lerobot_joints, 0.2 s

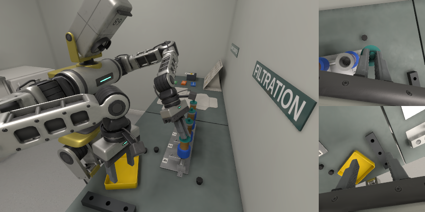R joints 112 72 -102 123 -80 94 65, 351 -290 243, 0 0 -100, -25 -97 0, 55. L joints 110 7 -108 95 -100 61 72, 488 -71 236, 47 -19 -86, -37 -93 0, 13. Torso joints 417. Base. Camera 534 -532 594, -27 84 -46, 95 31 1
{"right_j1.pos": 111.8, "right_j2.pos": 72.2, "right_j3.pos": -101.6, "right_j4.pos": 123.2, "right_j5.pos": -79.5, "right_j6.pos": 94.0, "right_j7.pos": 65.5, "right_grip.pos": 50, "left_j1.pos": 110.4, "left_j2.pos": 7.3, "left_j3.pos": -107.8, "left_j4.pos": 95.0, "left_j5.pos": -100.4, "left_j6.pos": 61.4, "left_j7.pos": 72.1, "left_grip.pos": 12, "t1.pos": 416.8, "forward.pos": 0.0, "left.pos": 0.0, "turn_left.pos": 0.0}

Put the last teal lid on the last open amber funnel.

{"right_j1.pos": 111.6, "right_j2.pos": 72.2, "right_j3.pos": -101.7, "right_j4.pos": 123.3, "right_j5.pos": -79.8, "right_j6.pos": 93.8, "right_j7.pos": 65.4, "right_grip.pos": 50, "left_j1.pos": 113.0, "left_j2.pos": 13.9, "left_j3.pos": -109.9, "left_j4.pos": 104.5, "left_j5.pos": -102.0, "left_j6.pos": 62.7, "left_j7.pos": 79.6, "left_grip.pos": 7, "t1.pos": 418.5, "forward.pos": 0.0, "left.pos": 0.0, "turn_left.pos": 0.0}
